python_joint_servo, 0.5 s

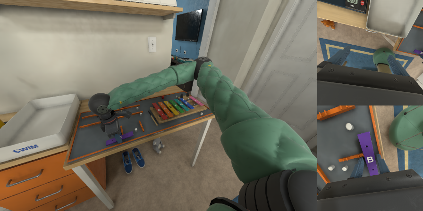R joints 100 28 -100 126 -85 88 8, 546 6 790, 0 -12 -99, -100 3 0, 38. L joints 154 72 -131 114 114 -103 37, 590 485 1070, 0 0 -100, 0 -100 0, 110. Torso joints 448. Base. Head -24 34. Camera 141 -32 1226, 76 -34 -56, -40 -92 1
right.servo_j([1.748, 0.491, -1.744, 2.193, -1.485, 1.530, 0.139])
right.gripper.move(0.038)
left.servo_j([2.687, 1.260, -2.282, 1.983, 1.984, -1.790, 0.654])
left.gripper.move(0.110)
torso.move(0.448)
base.move(0.000, 0.000, 0.000)
head.move(-0.414, 0.590)

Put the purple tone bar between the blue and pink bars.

right.servo_j([1.746, 0.490, -1.745, 2.192, -1.486, 1.530, 0.138])
right.gripper.move(0.000)
